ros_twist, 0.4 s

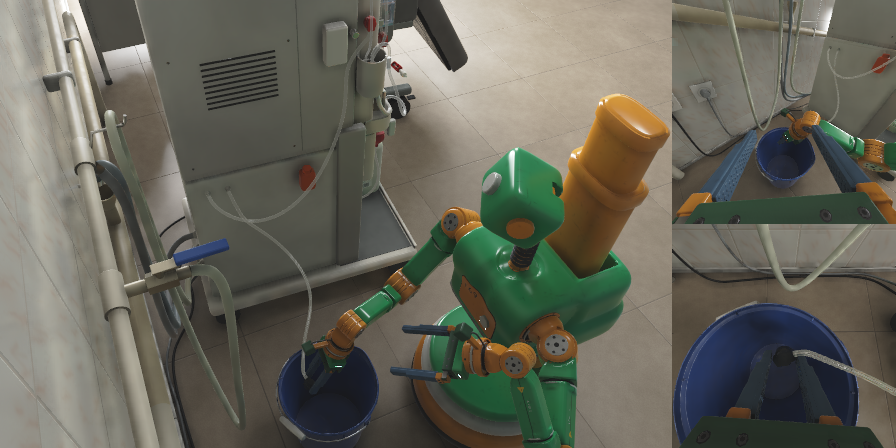R 491 -99 243, 44 -1 -90, -9 -99 -3, 34. L 351 58 562, 62 -64 -45, -66 -74 14, 80. Camera 714 539 1606, -27 -60 -75, -92 40 1

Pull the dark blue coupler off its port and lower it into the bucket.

right_twist: {linear: {x: 0.000, y: 0.002, z: -0.079}, angular: {x: 0.00, y: 0.00, z: 0.00}}
right_gripper: {position: 0.000}
left_twist: {linear: {x: 0.000, y: 0.000, z: -0.080}, angular: {x: 0.00, y: 0.00, z: 0.00}}
left_gripper: {position: 0.080}
